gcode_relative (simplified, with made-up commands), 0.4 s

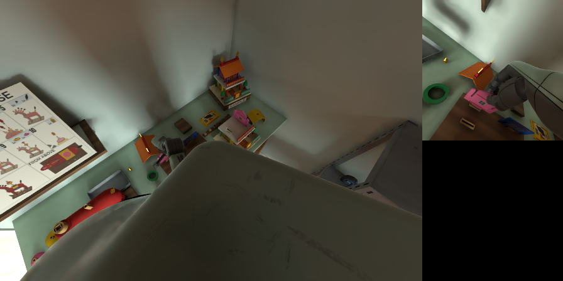R 447 -298 116, 7 -3 -100, 92 -38 8, 0, tips 20 47 148, 30 65 149, 9 65 149, -14 48 76. Base. Head -66 61. Camera 57 -60 909, 20 -44 -87, -91 -41 0

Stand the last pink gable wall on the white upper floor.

G91 G1 X-39.3 Y-38.8 Z37.6 A-0.2 B-0.2 C-5.0 S0.0
M100 (index) -0.3 -2.3 -0.5
M100 (middle) -0.7 -1.0 0.4
M100 (ring) 0.0 1.0 -4.2
